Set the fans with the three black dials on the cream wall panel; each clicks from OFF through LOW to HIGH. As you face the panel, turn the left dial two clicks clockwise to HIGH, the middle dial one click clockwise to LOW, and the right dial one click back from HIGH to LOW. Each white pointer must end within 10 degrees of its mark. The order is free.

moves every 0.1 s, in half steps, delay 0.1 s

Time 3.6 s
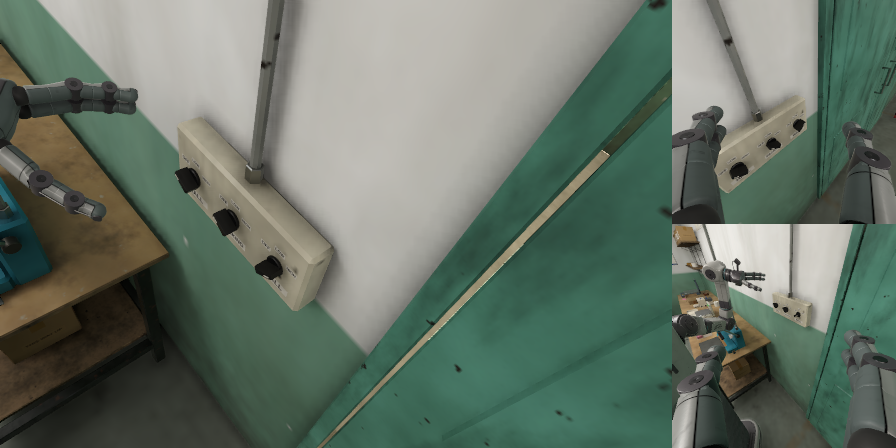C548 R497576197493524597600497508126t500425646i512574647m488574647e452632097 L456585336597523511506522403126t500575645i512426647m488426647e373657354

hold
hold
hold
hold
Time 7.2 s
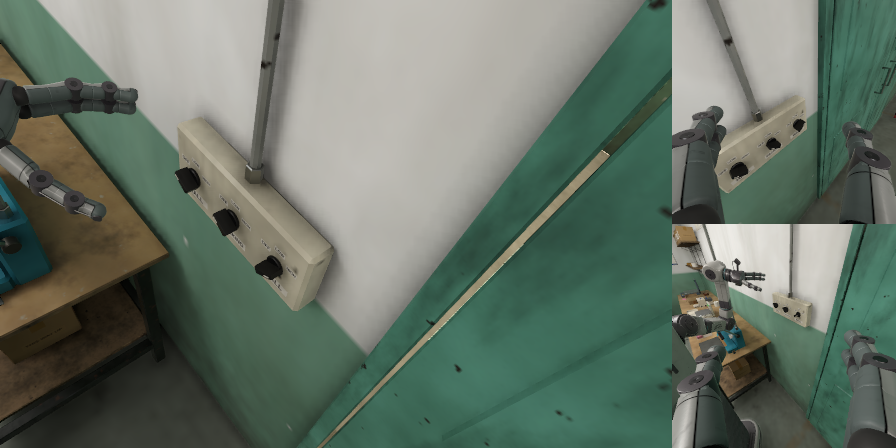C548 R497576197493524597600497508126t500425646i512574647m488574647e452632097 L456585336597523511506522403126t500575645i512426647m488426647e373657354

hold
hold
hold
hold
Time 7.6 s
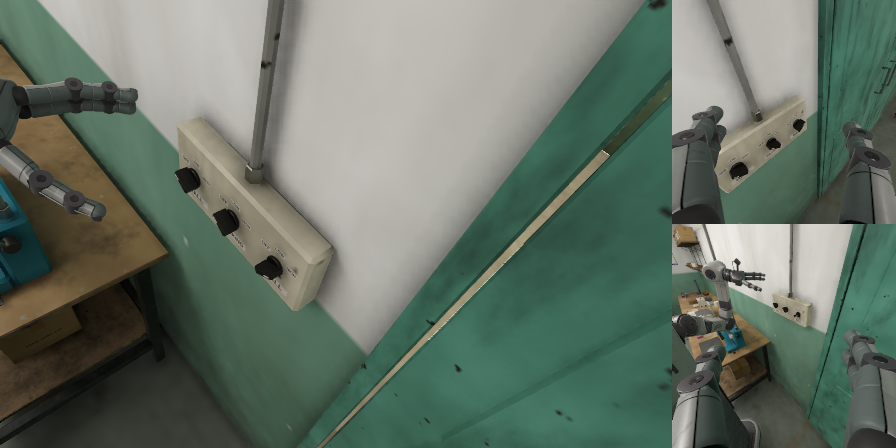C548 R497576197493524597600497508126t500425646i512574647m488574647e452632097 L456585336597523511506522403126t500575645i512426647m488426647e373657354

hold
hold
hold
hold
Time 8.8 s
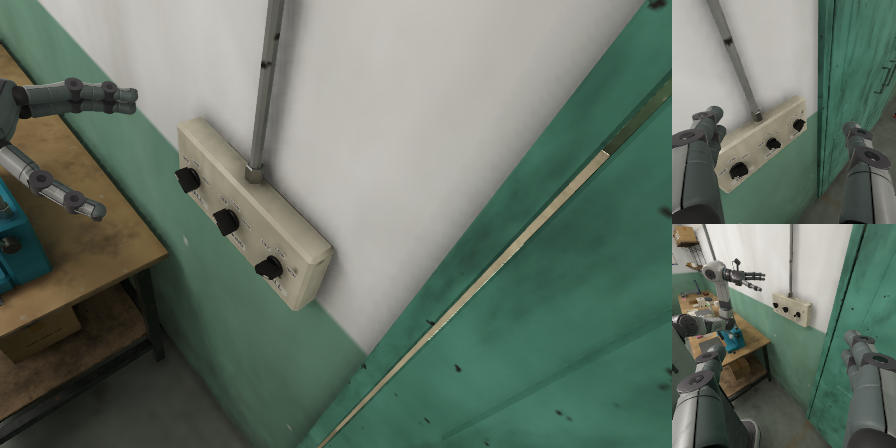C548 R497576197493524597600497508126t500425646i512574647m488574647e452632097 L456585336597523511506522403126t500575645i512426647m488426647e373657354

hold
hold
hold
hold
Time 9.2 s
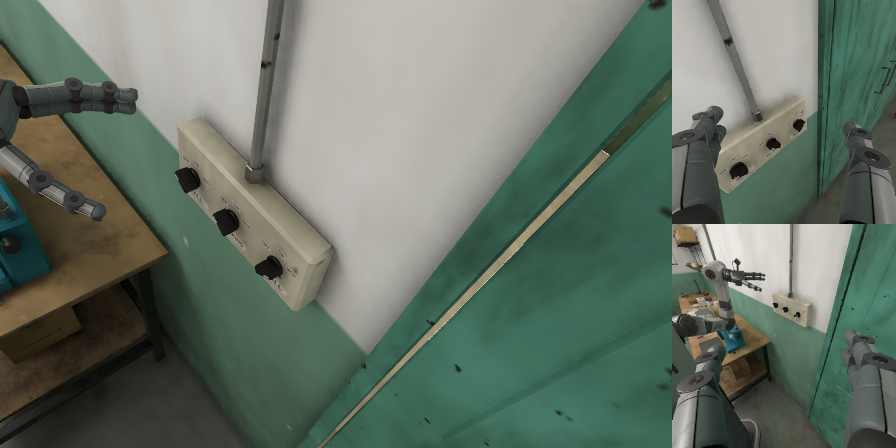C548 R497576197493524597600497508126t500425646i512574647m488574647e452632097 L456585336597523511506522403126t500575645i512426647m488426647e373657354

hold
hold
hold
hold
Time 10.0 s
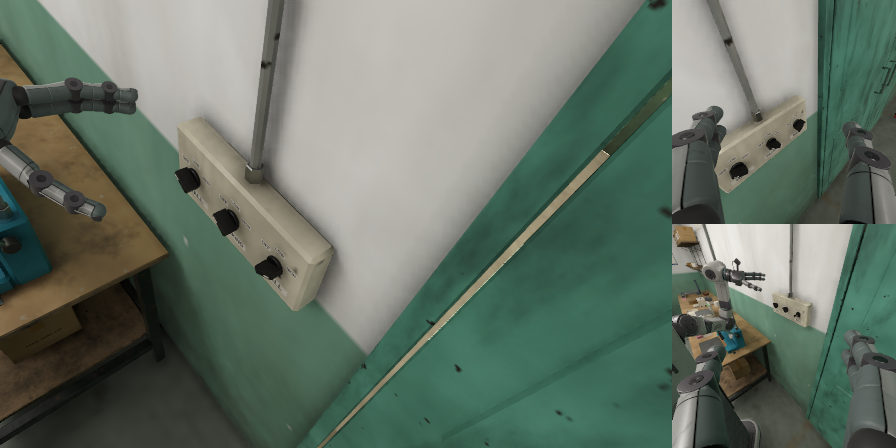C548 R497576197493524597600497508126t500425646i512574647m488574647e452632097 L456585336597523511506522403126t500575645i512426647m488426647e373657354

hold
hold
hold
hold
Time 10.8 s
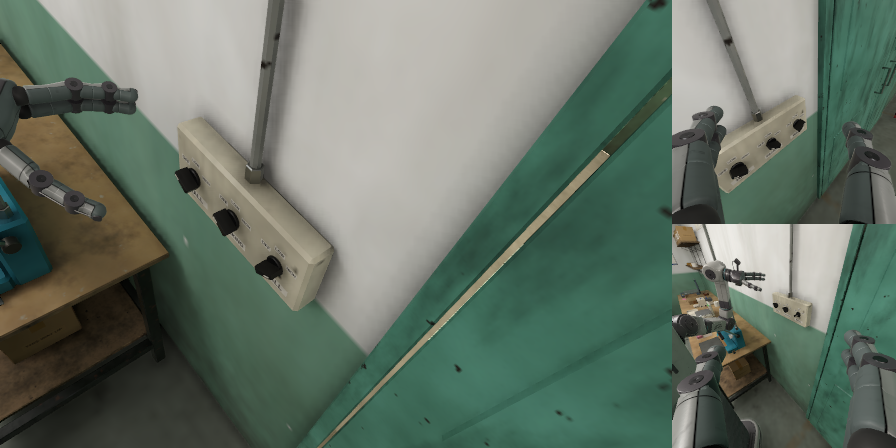C548 R497576197493524597600497508126t500425646i512574647m488574647e452632097 L456585336597523511506522403126t500575645i512426647m488426647e373657354

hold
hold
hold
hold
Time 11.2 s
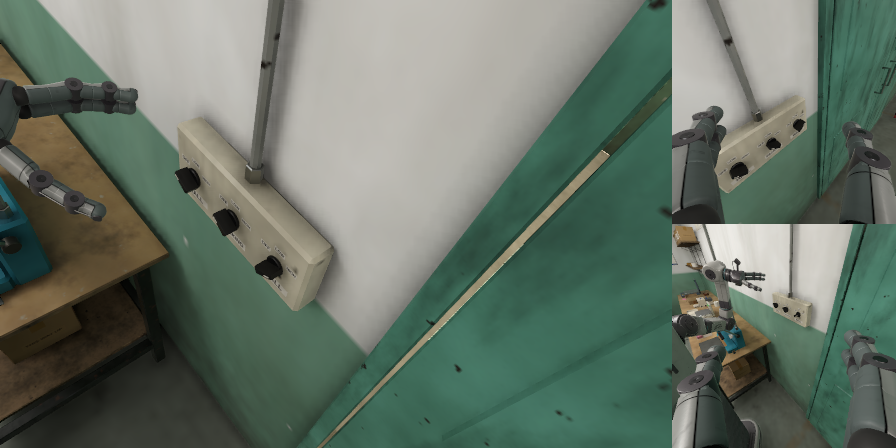C548 R497576197493524597600497508126t500425646i512574647m488574647e452632097 L456585336597523511506522403126t500575645i512426647m488426647e373657354

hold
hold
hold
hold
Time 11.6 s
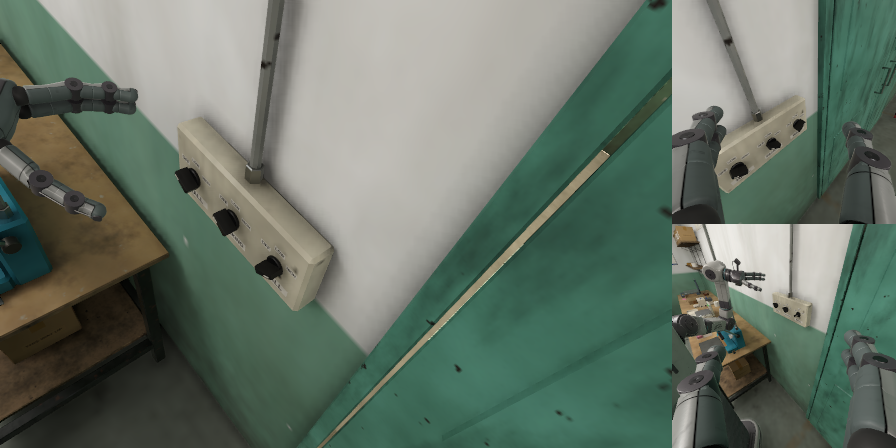C548 R497576197493524597600497508126t500425646i512574647m488574647e452632097 L456585336597523511506522403126t500575645i512426647m488426647e373657354

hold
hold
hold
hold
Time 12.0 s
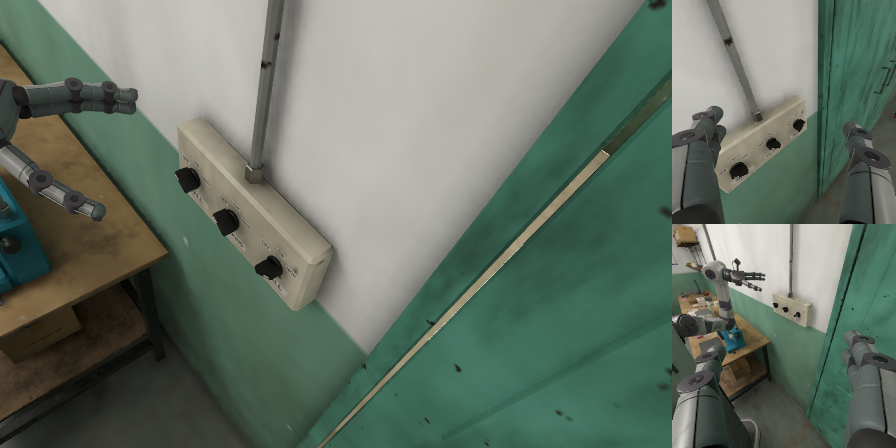C548 R497576197493524597600497508126t500425646i512574647m488574647e452632097 L456585336597523511506522403126t500575645i512426647m488426647e373657354

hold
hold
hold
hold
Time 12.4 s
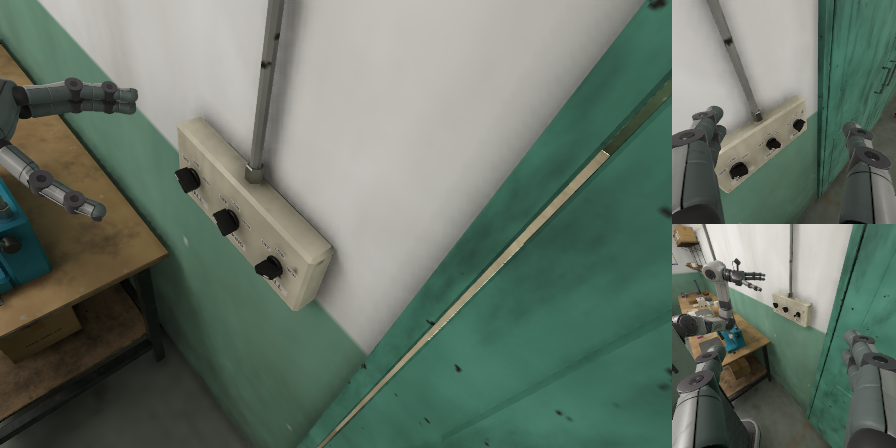C548 R497576197493524597600497508126t500425646i512574647m488574647e452632097 L456585336597523511506522403126t500575645i512426647m488426647e373657354

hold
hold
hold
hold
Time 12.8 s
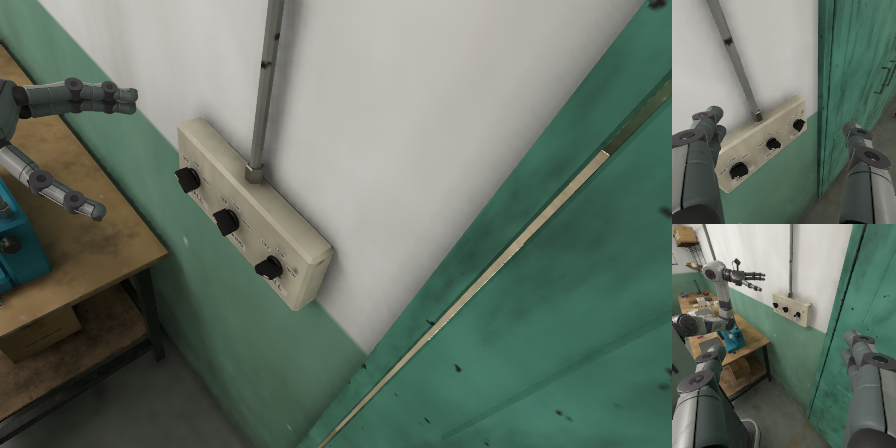C548 R497576197493524597600497508126t500425646i512574647m488574647e452632097 L456585336597523511506522403126t500575645i512426647m488426647e373657354

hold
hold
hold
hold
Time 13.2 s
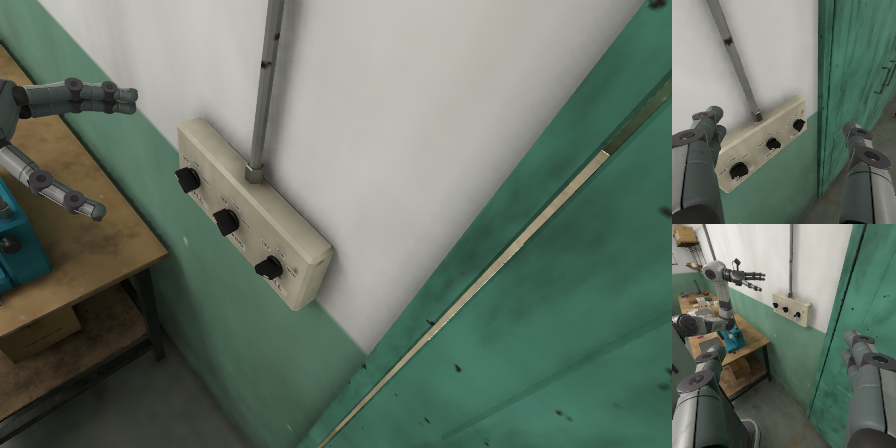C548 R497576197493524597600497508126t500425646i512574647m488574647e452632097 L456585336597523511506522403126t500575645i512426647m488426647e373657354

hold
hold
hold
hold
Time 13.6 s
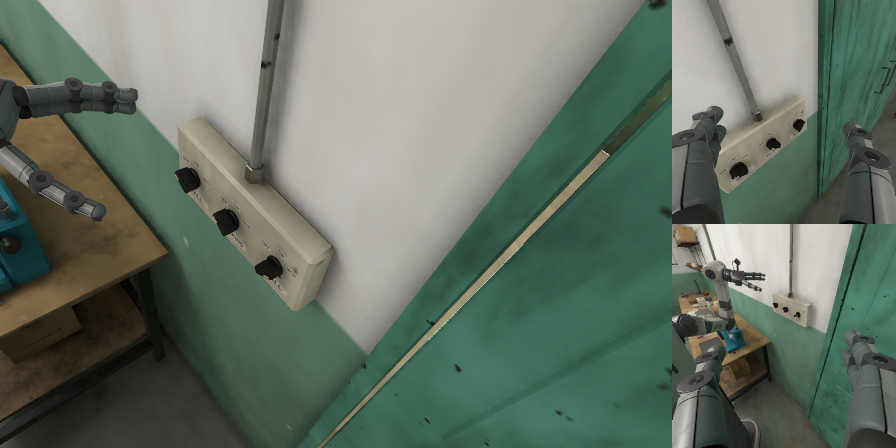C548 R497576197493524597600497508126t500425646i512574647m488574647e452632097 L456585336597523511506522403126t500575645i512426647m488426647e373657354

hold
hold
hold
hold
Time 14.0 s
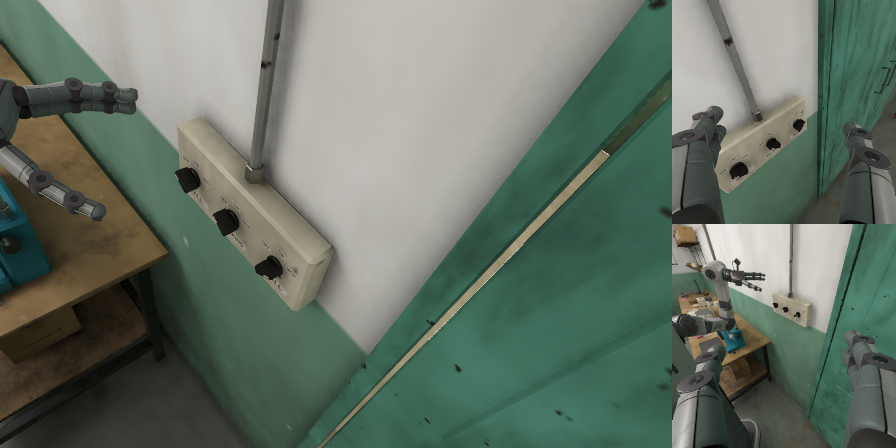C548 R497576197493524597600497508126t500425646i512574647m488574647e452632097 L456585336597523511506522403126t500575645i512426647m488426647e373657354

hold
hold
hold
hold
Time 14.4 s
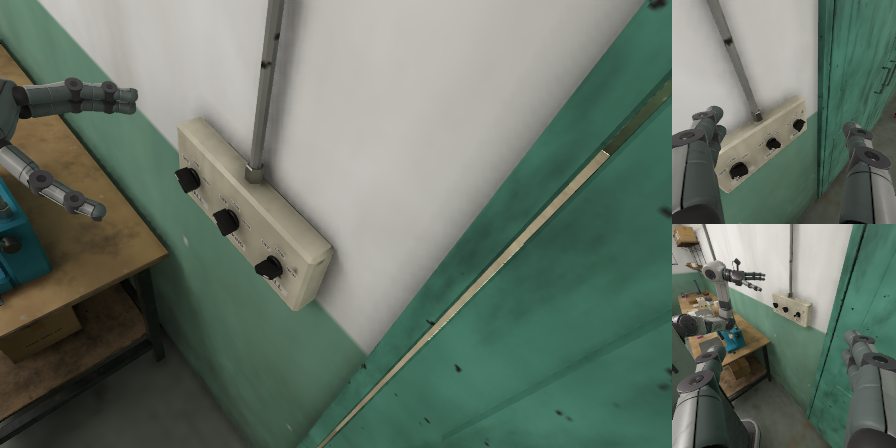C548 R497576197493524597600497508126t500425646i512574647m488574647e452632097 L456585336597523511506522403126t500575645i512426647m488426647e373657354

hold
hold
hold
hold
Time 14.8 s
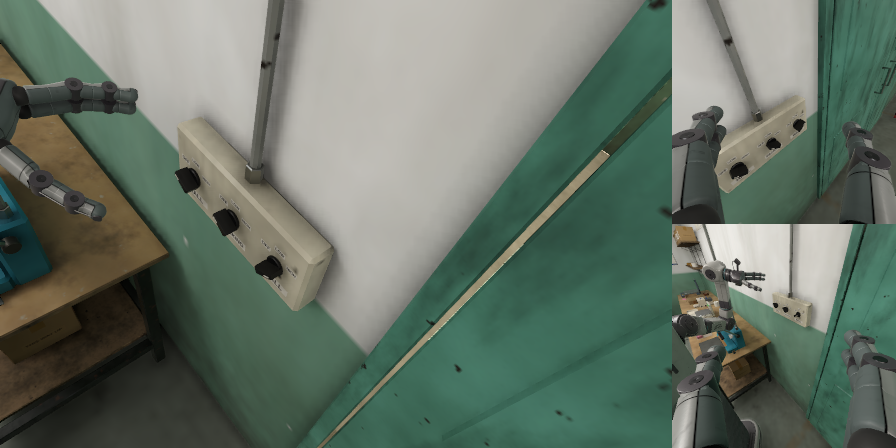C548 R497576197493524597600497508126t500425646i512574647m488574647e452632097 L456585336597523511506522403126t500575645i512426647m488426647e373657354

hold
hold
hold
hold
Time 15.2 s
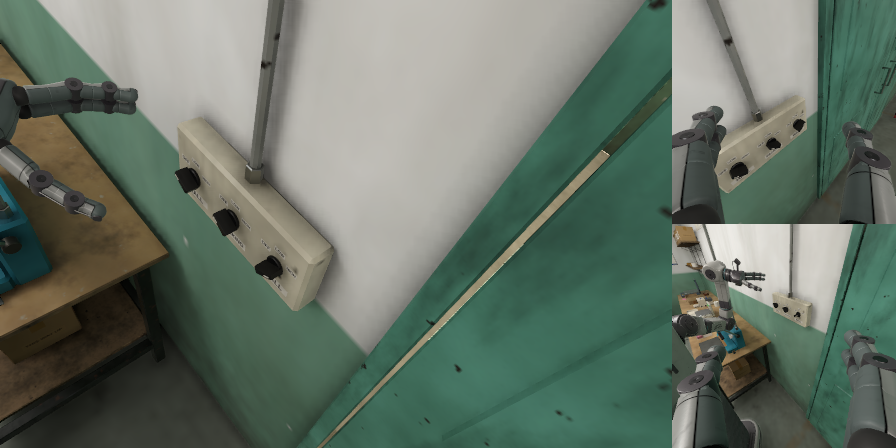C548 R497576197493524597600497508126t500425646i512574647m488574647e452632097 L456585336597523511506522403126t500575645i512426647m488426647e373657354

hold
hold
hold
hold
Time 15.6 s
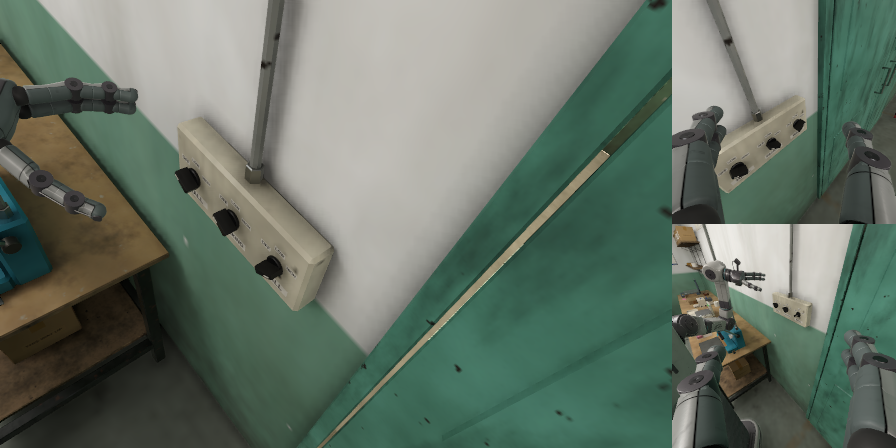C548 R497576197493524597600497508126t500425646i512574647m488574647e452632097 L456585336597523511506522403126t500575645i512426647m488426647e373657354

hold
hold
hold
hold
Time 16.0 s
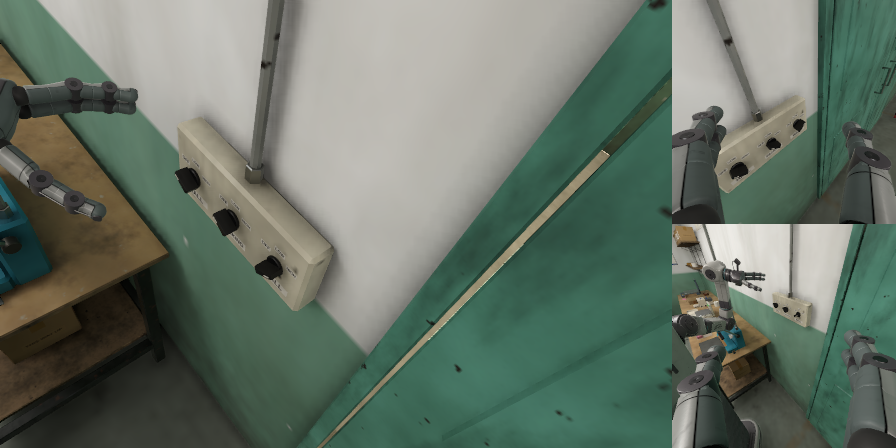C548 R497576197493524597600497508126t500425646i512574647m488574647e452632097 L456585336597523511506522403126t500575645i512426647m488426647e373657354

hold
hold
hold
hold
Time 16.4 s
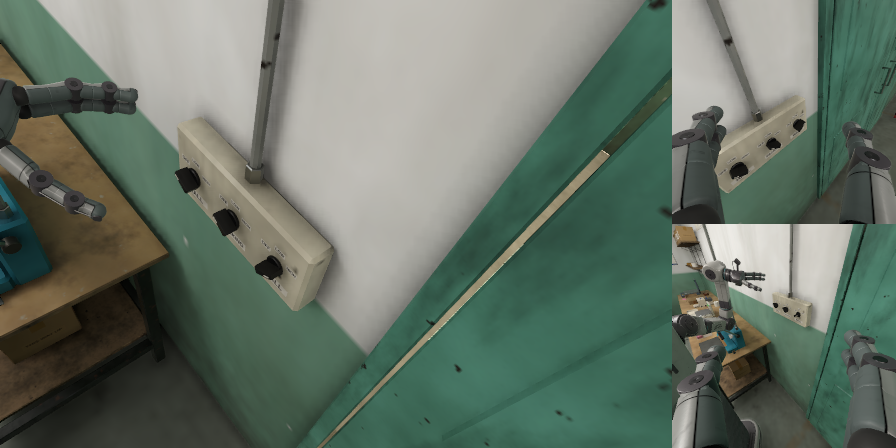C548 R497576197493524597600497508126t500425646i512574647m488574647e452632097 L456585336597523511506522403126t500575645i512426647m488426647e373657354

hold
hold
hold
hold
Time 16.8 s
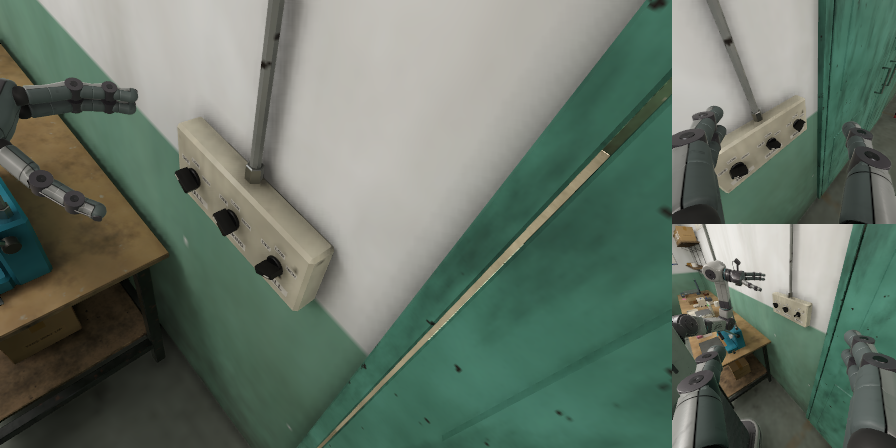C548 R497576197493524597600497508126t500425646i512574647m488574647e452632097 L456585336597523511506522403126t500575645i512426647m488426647e373657354

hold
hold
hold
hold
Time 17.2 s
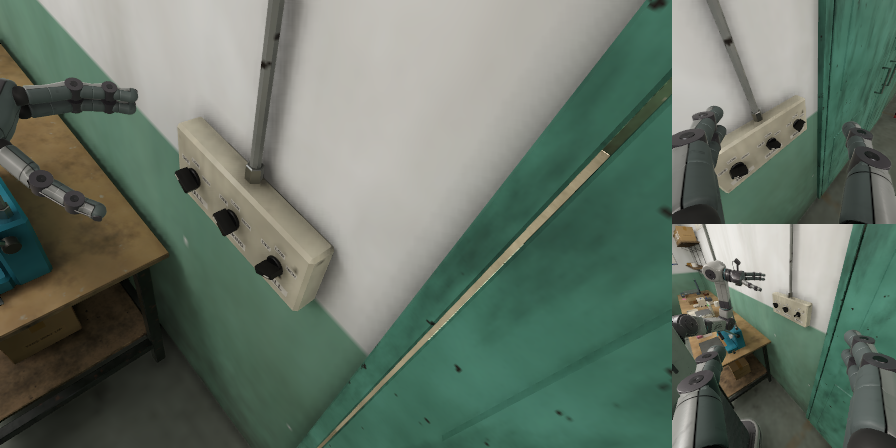C548 R497576197493524597600497508126t500425646i512574647m488574647e452632097 L456585336597523511506522403126t500575645i512426647m488426647e373657354

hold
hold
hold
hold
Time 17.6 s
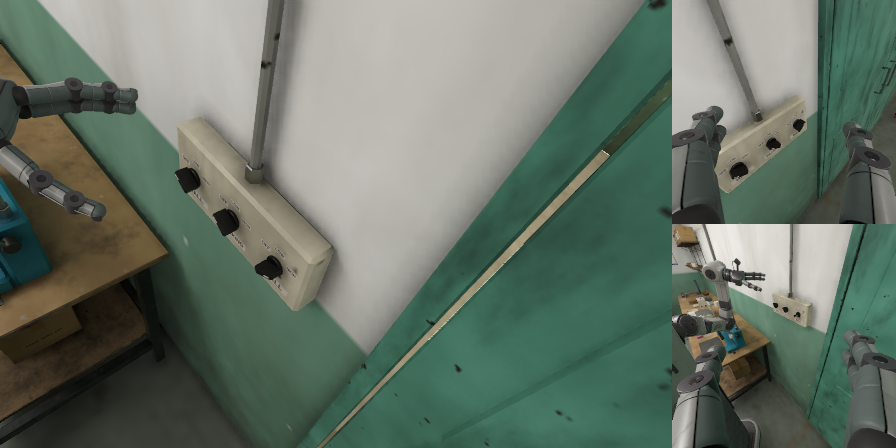C548 R497576197493524597600497508126t500425646i512574647m488574647e452632097 L456585336597523511506522403126t500575645i512426647m488426647e373657354

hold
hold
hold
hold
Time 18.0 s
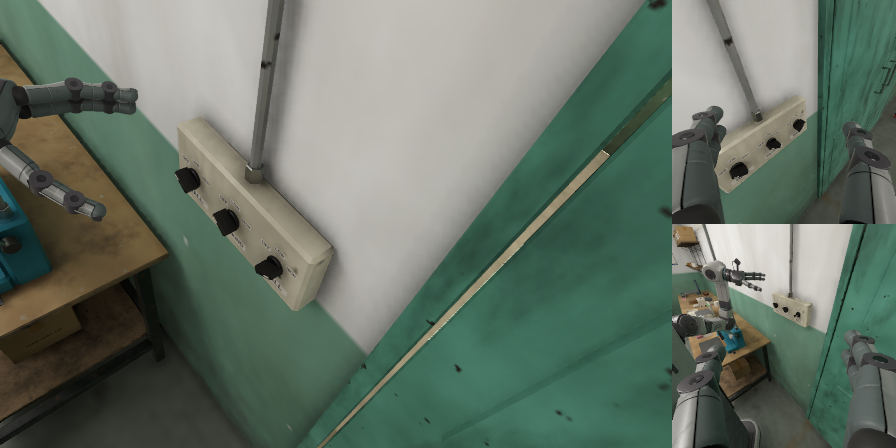C548 R497576197493524597600497508126t500425646i512574647m488574647e452632097 L456585336597523511506522403126t500575645i512426647m488426647e373657354

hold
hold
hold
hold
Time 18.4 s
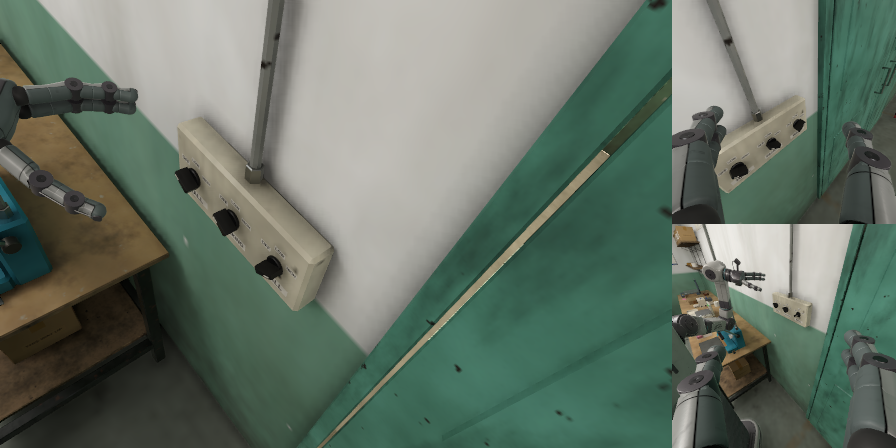C548 R497576197493524597600497508126t500425646i512574647m488574647e452632097 L456585336597523511506522403126t500575645i512426647m488426647e373657354

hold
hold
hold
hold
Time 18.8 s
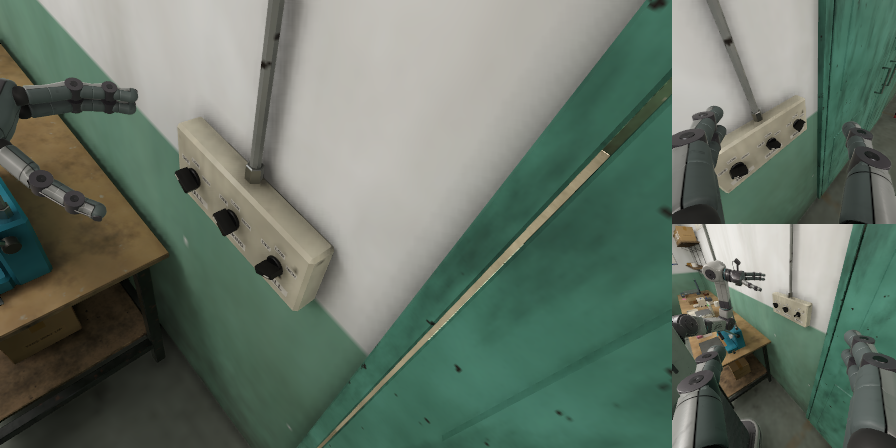C548 R497576197493524597600497508126t500425646i512574647m488574647e452632097 L456585336597523511506522403126t500575645i512426647m488426647e373657354

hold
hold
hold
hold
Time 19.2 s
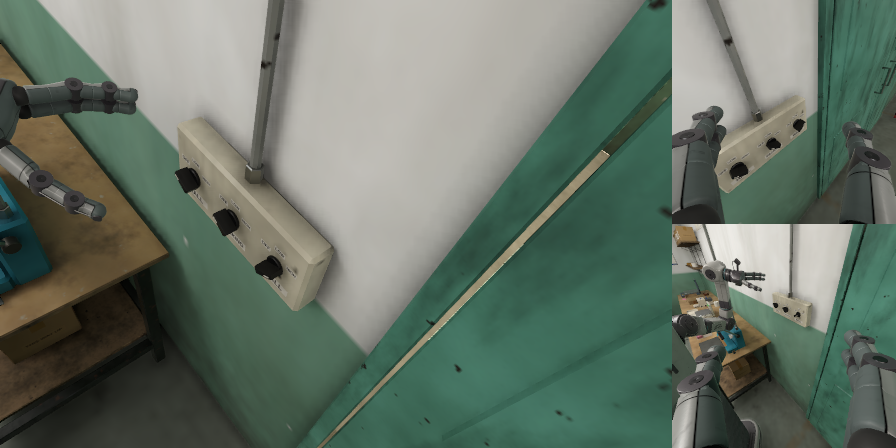C548 R497576197493524597600497508126t500425646i512574647m488574647e452632097 L456585336597523511506522403126t500575645i512426647m488426647e373657354

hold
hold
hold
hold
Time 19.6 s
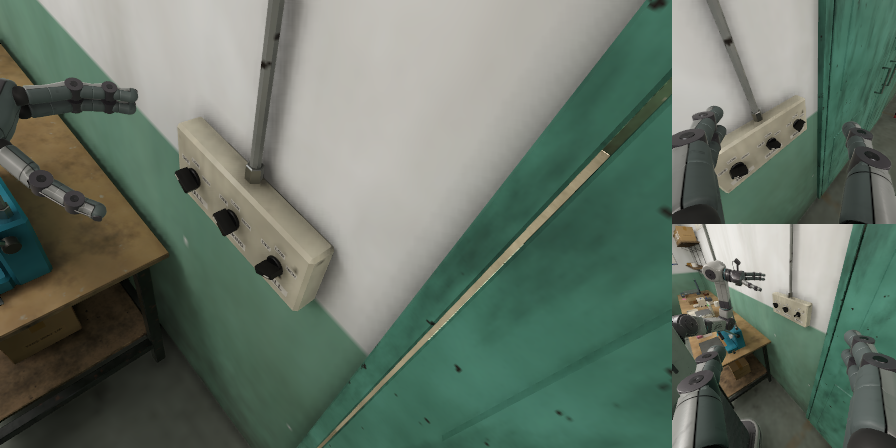C548 R497576197493524597600497508126t500425646i512574647m488574647e452632097 L456585336597523511506522403126t500575645i512426647m488426647e373657354

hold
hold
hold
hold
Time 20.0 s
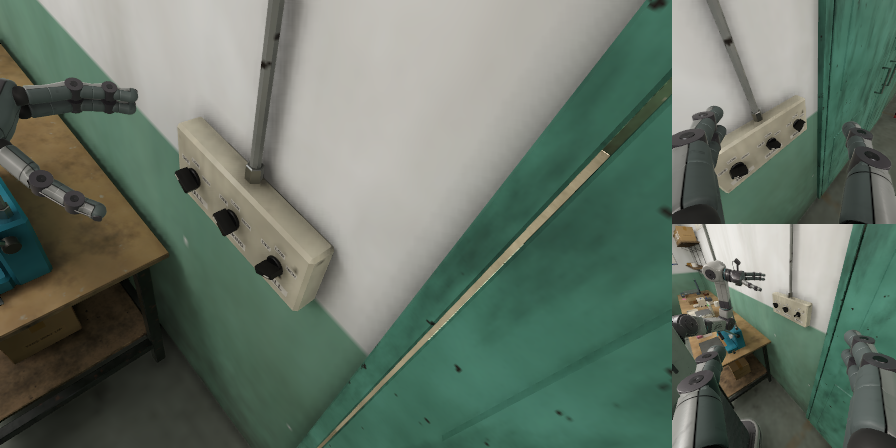C548 R497576197493524597600497508126t500425646i512574647m488574647e451632097 L456585336597523511506522403126t500575645i512426647m488426647e373657354

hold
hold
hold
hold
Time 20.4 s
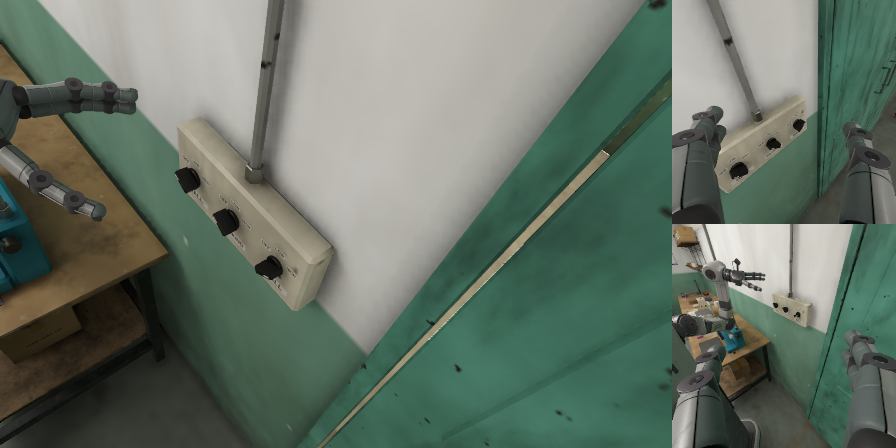C548 R497576197493524597600497508126t500425646i512574647m488574647e452632097 L456585336597523511506522403126t500575645i512426647m488426647e373657354

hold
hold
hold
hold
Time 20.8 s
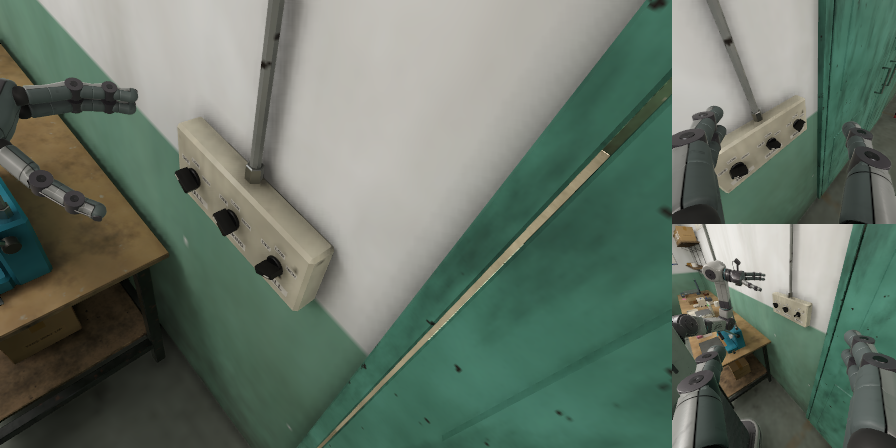C548 R497576197493524597600497508126t500425646i512574647m488574647e452632097 L456585336597523511506522403126t500575645i512426647m488426647e373657354

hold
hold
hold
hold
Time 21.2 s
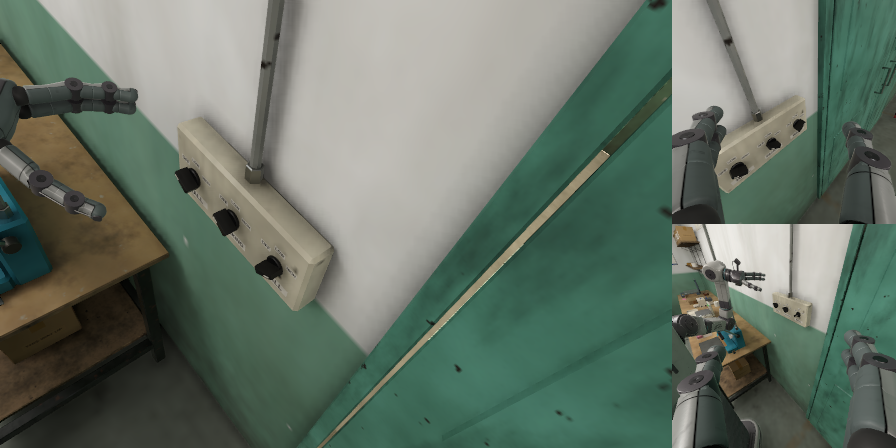C548 R497576197493524597600497508126t500425646i512574647m488574647e452632097 L456585336597523511506522403126t500575645i512426647m488426647e373657354

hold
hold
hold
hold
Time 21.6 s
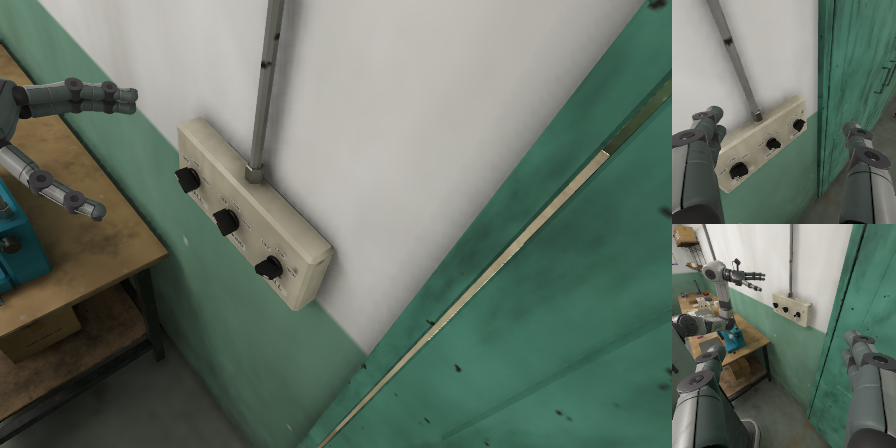C548 R497576197493524597600497508126t500425646i512574647m488574647e452632097 L456585336597523511506522403126t500575645i512426647m488426647e373657354

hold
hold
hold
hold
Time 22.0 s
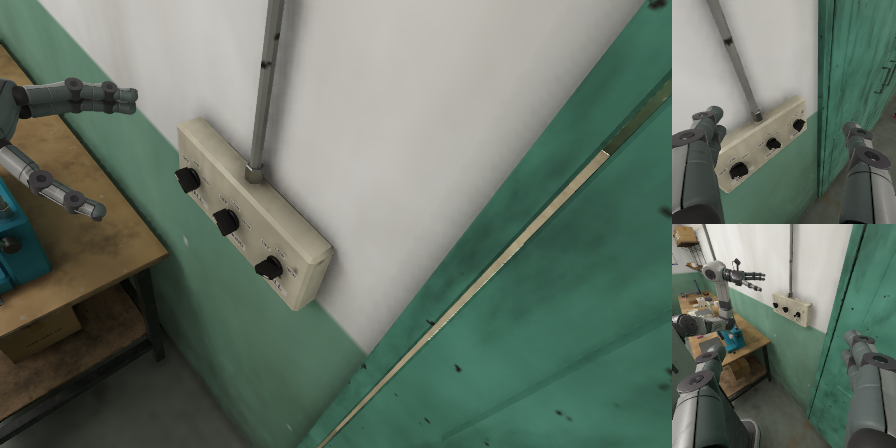C548 R497576197493524597600497508126t500425646i512574647m488574647e452632097 L456585336597523511506522403126t500575645i512426647m488426647e373657354

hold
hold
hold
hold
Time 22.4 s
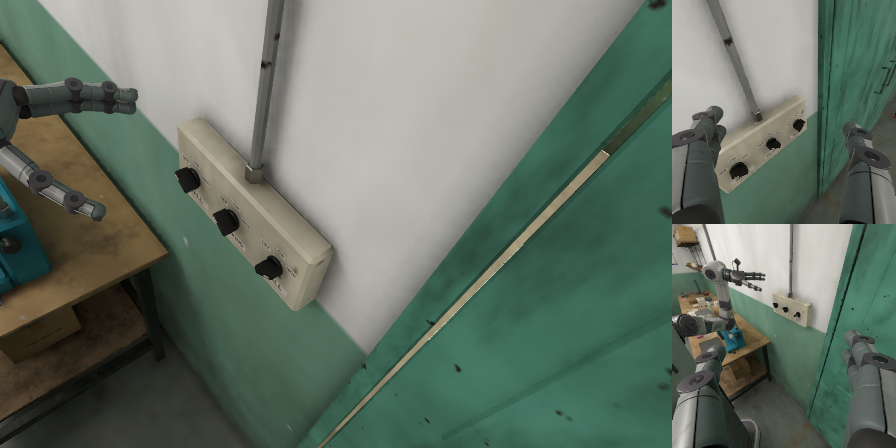C548 R497576197493524597600497508126t500425646i512574647m488574647e452632097 L456585336597523511506522403126t500575645i512426647m488426647e373657354

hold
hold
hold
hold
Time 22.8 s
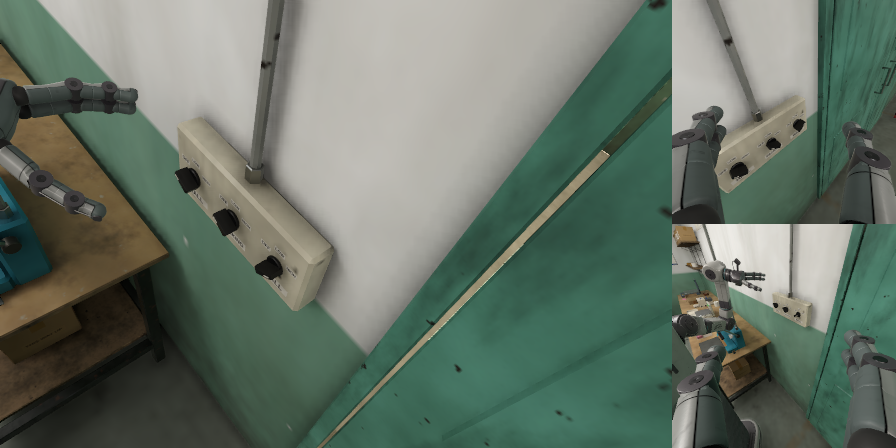C548 R497576197493524597600497508126t500425646i512574647m488574647e452632097 L456585336597523511506522403126t500575645i512426647m488426647e373657354

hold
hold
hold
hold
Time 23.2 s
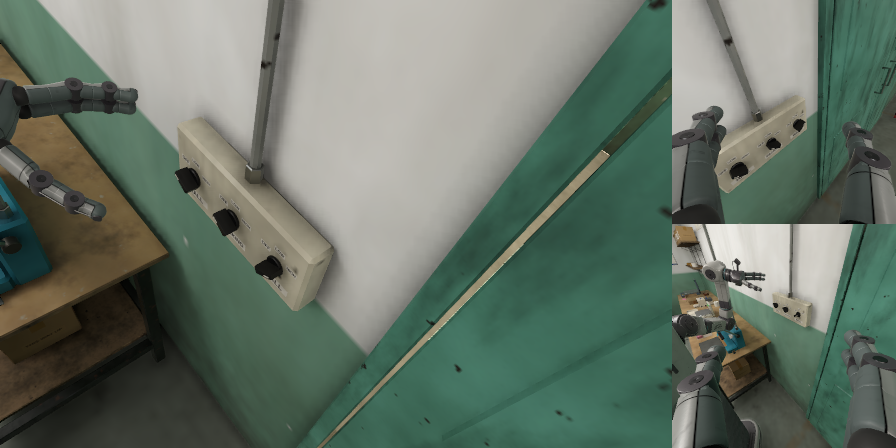C548 R497576197493524597600497508126t500425646i512574647m488574647e452632097 L456585336597523511506522403126t500575645i512426647m488426647e373657354

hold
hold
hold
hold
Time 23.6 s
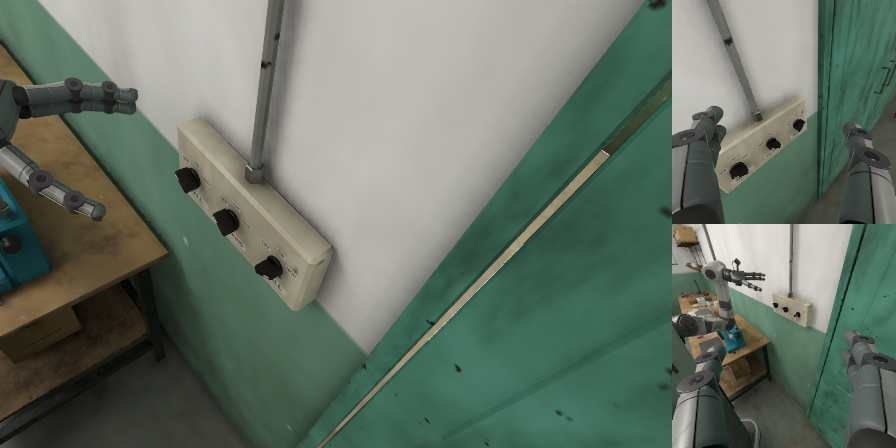C548 R497576197493524597600497508126t500425646i512574647m488574647e452632097 L456585336597523511506522403126t500575645i512426647m488426647e373657354

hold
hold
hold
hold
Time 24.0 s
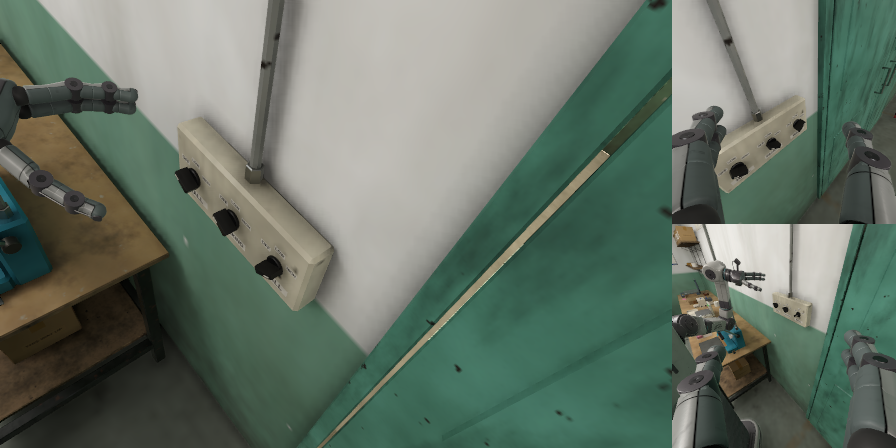C548 R497576197493524597600497508126t500425646i512574647m488574647e452632097 L456585336597523511506522403126t500575645i512426647m488426647e373657354

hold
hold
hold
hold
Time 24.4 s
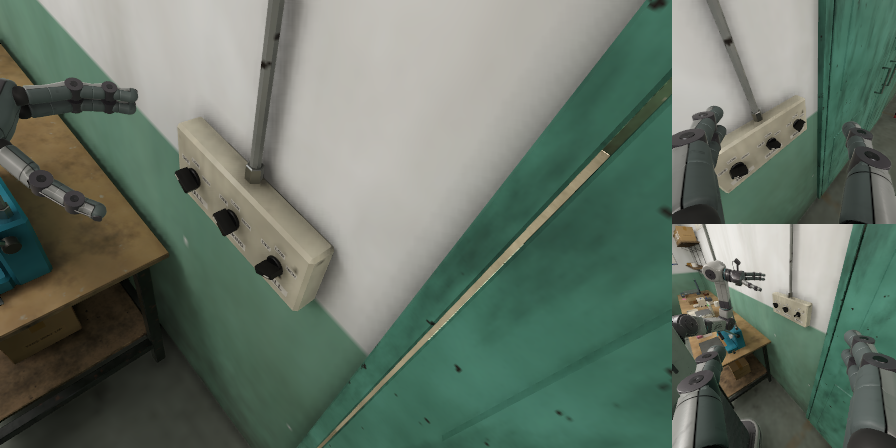C548 R497576197493524597600497508126t500425646i512574647m488574647e452632097 L456585336597523511506522403126t500575645i512426647m488426647e373657354

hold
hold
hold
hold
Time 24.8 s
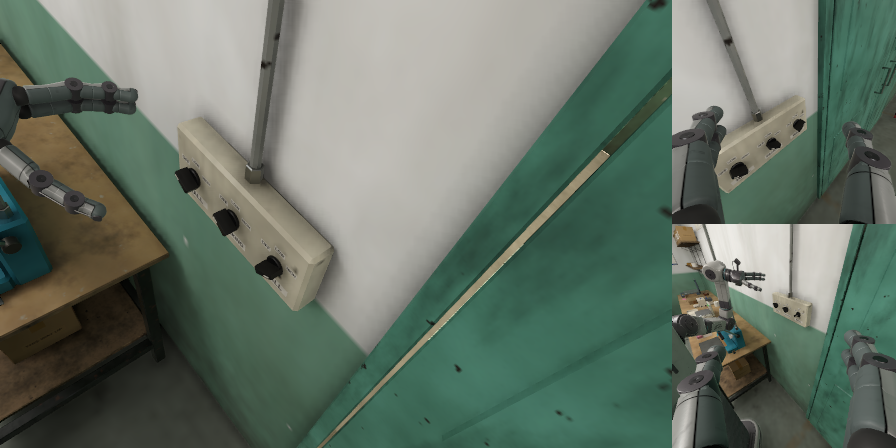C548 R497576197493524597600497508126t500425646i512574647m488574647e452632097 L456585336597523511506522403126t500575645i512426647m488426647e373657354

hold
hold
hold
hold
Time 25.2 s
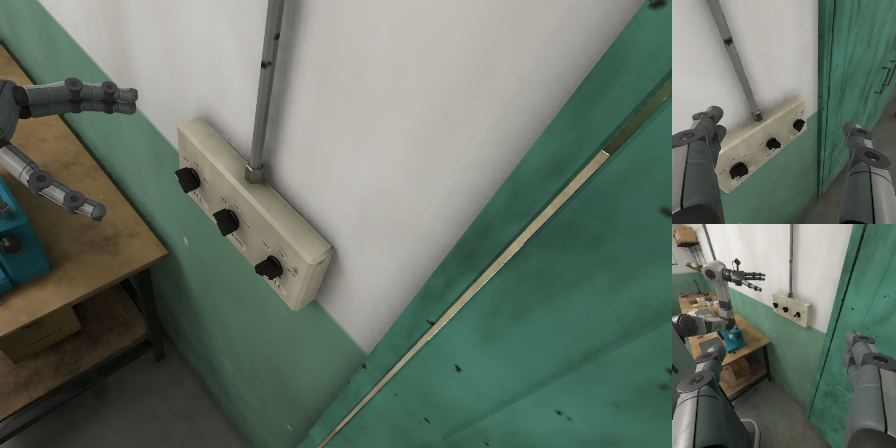C548 R497576197493524597600497508126t500425646i512574647m488574647e452632097 L456585336597523511506522403126t500575645i512426647m488426647e373657354

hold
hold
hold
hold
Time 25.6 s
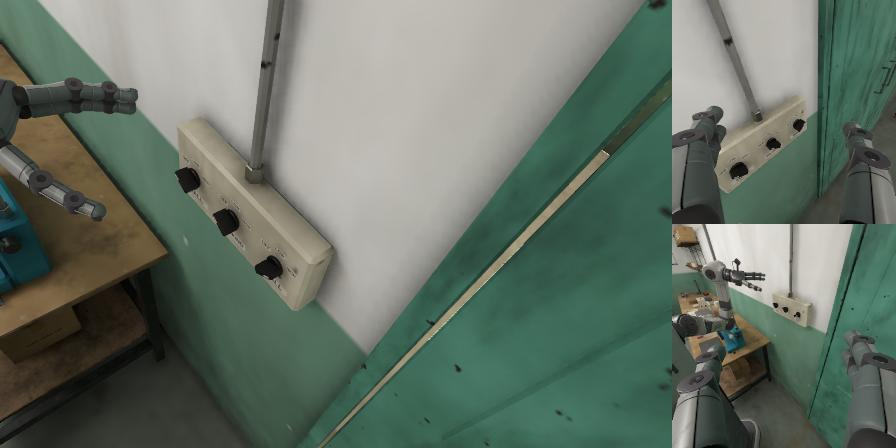C548 R497576197493524597600497508126t500425646i512574647m488574647e452632097 L456585336597523511506522403126t500575645i512426647m488426647e373657354

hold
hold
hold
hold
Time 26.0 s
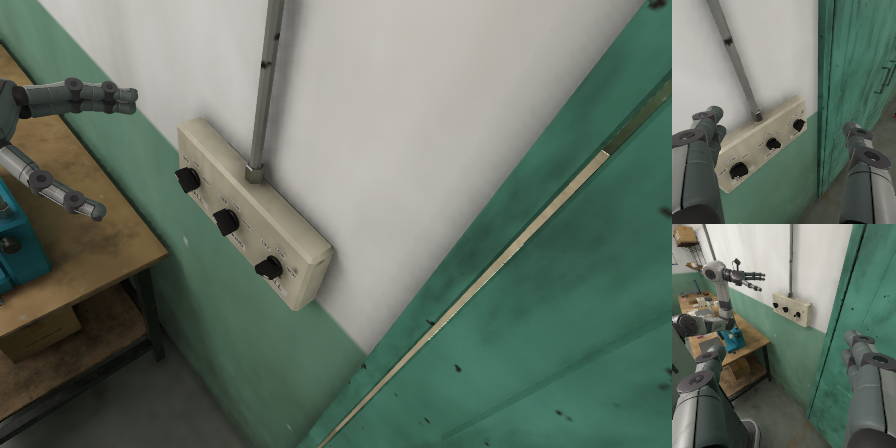C548 R497576197493524597600497508126t500425646i512574647m488574647e452632097 L456585336597523511506522403126t500575645i512426647m488426647e373657354

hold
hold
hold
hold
